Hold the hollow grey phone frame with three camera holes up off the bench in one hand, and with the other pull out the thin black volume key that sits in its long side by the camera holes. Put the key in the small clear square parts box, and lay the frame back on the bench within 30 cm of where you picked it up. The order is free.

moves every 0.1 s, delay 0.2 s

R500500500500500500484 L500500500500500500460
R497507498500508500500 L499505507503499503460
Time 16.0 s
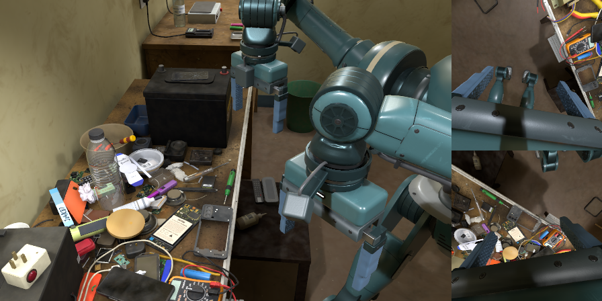C534 R514600429500600500564499423110e532557500 L530600339500600500436500577110e598561312

R493517496499521500500 L497514518507497508460
R490523494499528501500 L495519525509496511500
R490524494499530501500 L494519527510496512460
R490524494498531501500 L495519527511496512460
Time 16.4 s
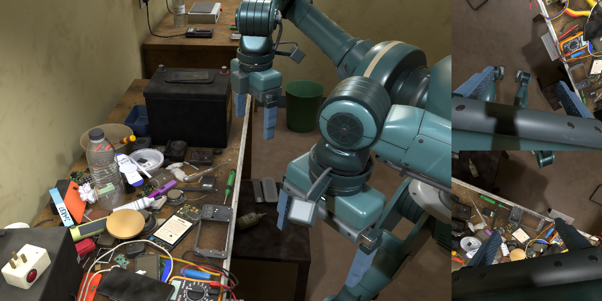C534 R512605427500600499547499412094e532557500 L529604344492599506434490575104e599564310

R490524494498531501500 L495519526511496512460
R490524494499530501500 L495519526510496512460
R490524494499530501500 L495518526510496512468
R489524494498530501500 L495518526510496511500
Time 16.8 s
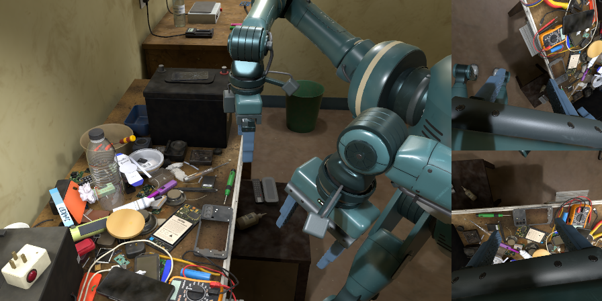C534 R508616425498600498502498400094e530556498 L526612356473594520434466567068e602571303

R489524494498530501500 L495518525510496511500
R490524494498530501500 L495519526510496512500
R490524494499530501500 L495518525510496512500
R489524495498531501500 L495517525510496512500
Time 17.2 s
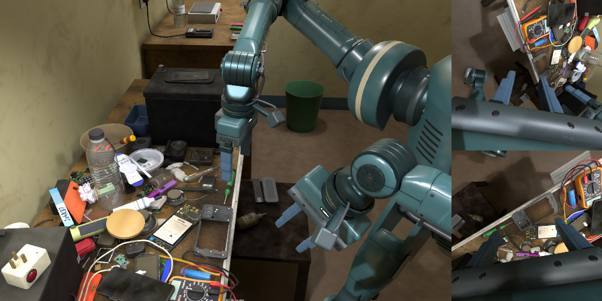C534 R503627422496600497457496410094e528553493 L524620368456584532438446557040e604580300

R489524495498531501500 L495518525510496512500
R490524494498530501500 L495518525510496512500
R490523494498530500500 L495517525510496512500
R490523494498530500500 L495517525510496512500
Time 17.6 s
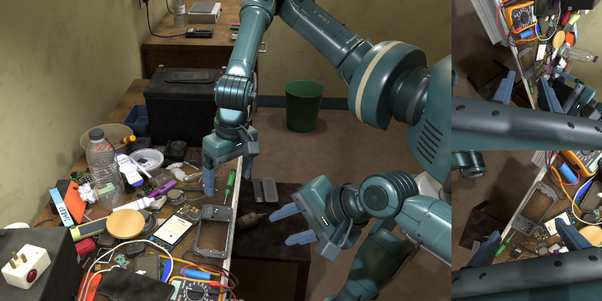C534 R498638420494600498421494439094e524551486 L522628379439568541447427543040e604590299

R490524494499530501500 L496517525510496512500
R490524494499530501500e489497473 L496516524510496512500
R490524494498530501500 L496515523510496512500
R493517496499522501500 L497511517507497509500
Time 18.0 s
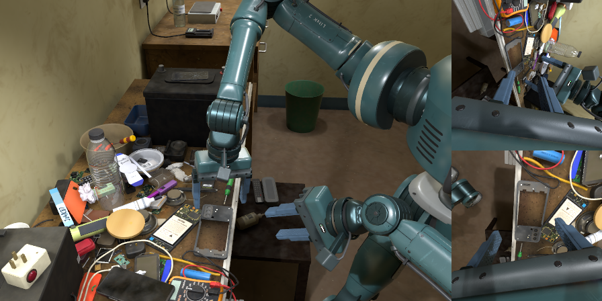C534 R494648417493600499402493481094e519550476 L521636391426550546459413528040e603608302

R497507499499510500500 L498506507
L499501501500499502500
L500499500500500501500
hold
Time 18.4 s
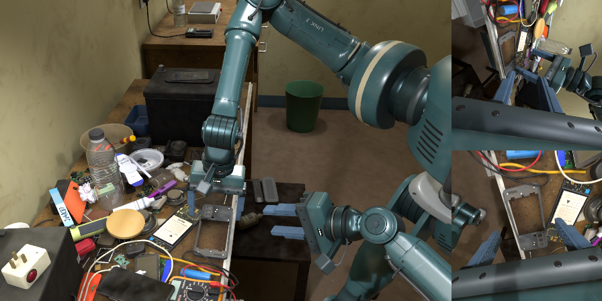C534 R491654415492600500401492507094e516550468 L520640397420538547467408519040e606625309

L500500499
R500509499
R499524498501500500500
R497532498501501500500
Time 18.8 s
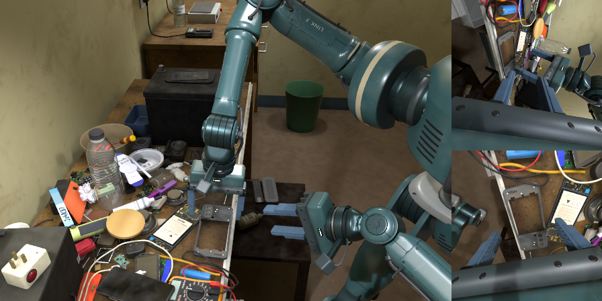C534 R491654416492600499401492508094e516550469 L520639397420537547468407519040e606625309

R497531498
R498525499500500499500
R500518499
R500510500
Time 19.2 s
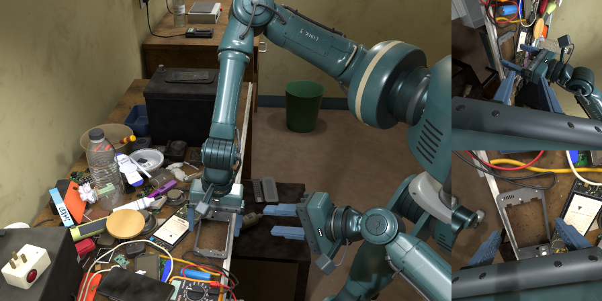C534 R490667415492600501401492509094e511555462 L520639397420537547468407519040e606625309

R500503500
hold
hold
R500500500500500500472
hold
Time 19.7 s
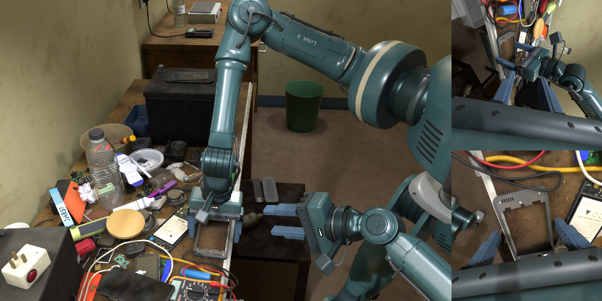C534 R490671415493600501401493508094e509558459 L520639397420537547468407519040e606625309

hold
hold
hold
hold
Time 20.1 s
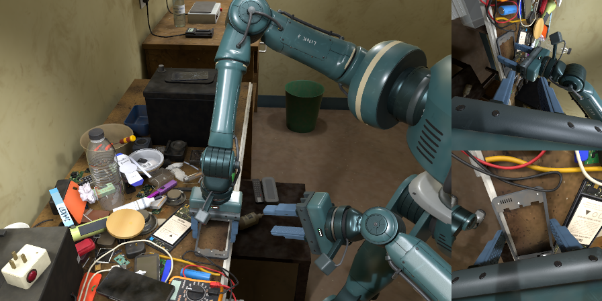C534 R490671415493600501401493508077e509558459 L520639397420537547468407519040e606625309

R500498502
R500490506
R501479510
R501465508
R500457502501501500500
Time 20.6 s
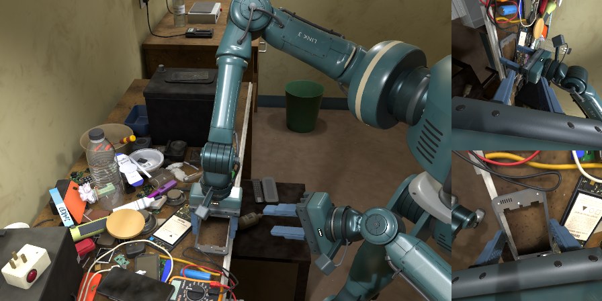C534 R490668416493600500401493508077e510557461 L520639397420537547468407519040e606625309

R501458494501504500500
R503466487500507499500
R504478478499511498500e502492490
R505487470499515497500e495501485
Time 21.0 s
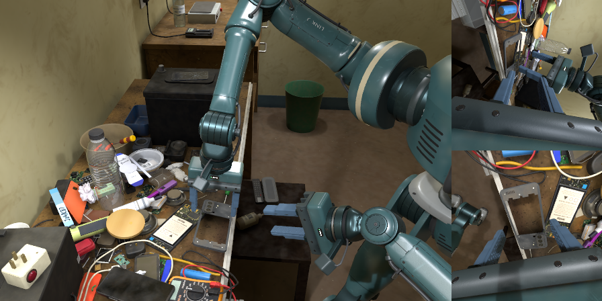C534 R491651416493600501401493512074e516550469 L520639397420537547468407519040e606625309

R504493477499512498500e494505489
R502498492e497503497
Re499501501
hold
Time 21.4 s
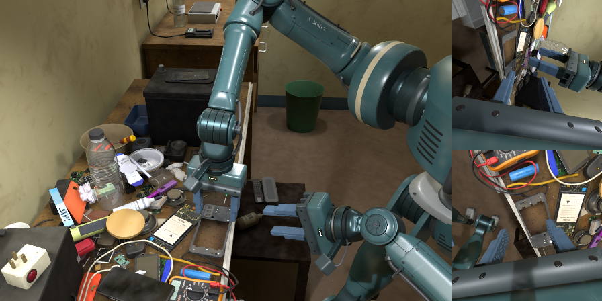C534 R493645406496600501404496529066e515549465 L520639397420537547468407519040e606626309

R499502501500499500528 L500500500
R497513508499497501500
R495525516498494501500
R494530519498492501500
